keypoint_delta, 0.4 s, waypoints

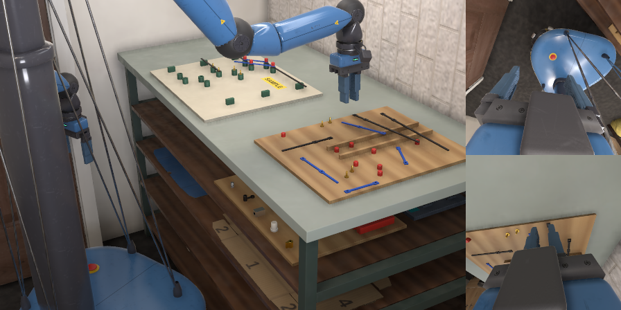R 287 666 1591, 3 100 -7, 88 0 48, 22. L -504 880 1722, 0 100 0, 79 0 -62, 94. Base. Camera 1508, -2 46 89, 100 4 0

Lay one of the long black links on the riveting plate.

R524512476501500498501500498 L500500500 B500500500
